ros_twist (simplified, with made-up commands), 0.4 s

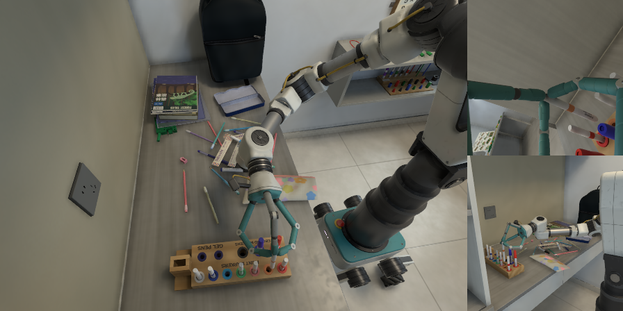R 525 153 179, 13 98 -15, -3 -15 -99, 6, tips 0 -6 166, 10 5 168, -10 5 168. Base. Camera 622 250 697, -12 -60 -79, -97 23 -3

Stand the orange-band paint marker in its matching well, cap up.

twist: {linear: {x: -0.002, y: -0.001, z: -0.056}, angular: {x: -0.05, y: -0.04, z: 0.02}}
gripper: {position: 0.000}
thumb: {thumb_x: 0.000, thumb_y: -0.005, thumb_z: 0.000}
index: {index_x: 0.000, index_y: 0.000, index_z: 0.000}
middle: {middle_x: 0.000, middle_y: 0.000, middle_z: 0.000}
cmd_vel: {linear: {x: 0.000, y: 0.000}, angular: {z: 0.000}}
